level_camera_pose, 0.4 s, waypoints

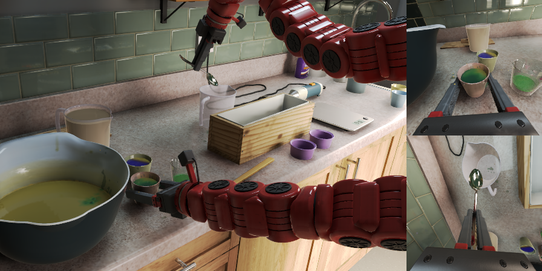R 1 299 1157, -32 92 25, 37 36 -86, 8. L -97 480 765, -69 31 66, 69 0 72, 57. Camera 510, 3 41 91, 100 -7 0
R500575539468592525537536414008 L476620441431531566569500572057

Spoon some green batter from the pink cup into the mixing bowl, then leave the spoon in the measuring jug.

R502577541465591522536534413005 L476620441431531566569500572080
